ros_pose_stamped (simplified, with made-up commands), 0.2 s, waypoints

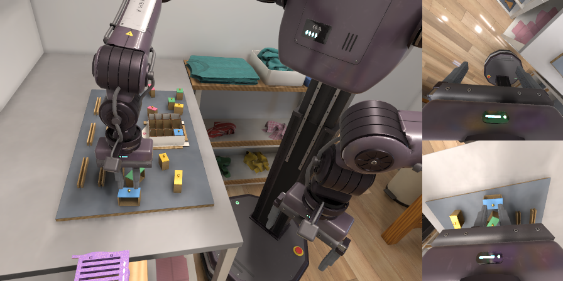R 557 -183 86, 0 0 -100, 76 -65 0, 24. L 407 178 110, 0 0 -100, 0 -100 0, 110. Base. Camera 771 192 564, -63 -47 -62, -67 73 14
right_pose: {position: {x: 0.5567, y: -0.1832, z: 0.0864}, orientation: {x: 0.909, y: 0.418, z: -0.002, w: 0.000}}
right_gripper: {position: 0.0238}
left_pose: {position: {x: 0.4071, y: 0.1776, z: 0.1104}, orientation: {x: 1.000, y: 0.000, z: -0.001, w: 0.001}}
left_gripper: {position: 0.1100}
base: {forward: 0.0000, left: 0.0000, turn_left: 0.000}

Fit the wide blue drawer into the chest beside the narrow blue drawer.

right_pose: {position: {x: 0.5566, y: -0.1841, z: 0.0837}, orientation: {x: 0.909, y: 0.416, z: -0.002, w: 0.000}}
left_pose: {position: {x: 0.4067, y: 0.1773, z: 0.1106}, orientation: {x: 1.000, y: 0.000, z: -0.001, w: 0.000}}
base: {forward: 0.0000, left: 0.0001, turn_left: 0.000}
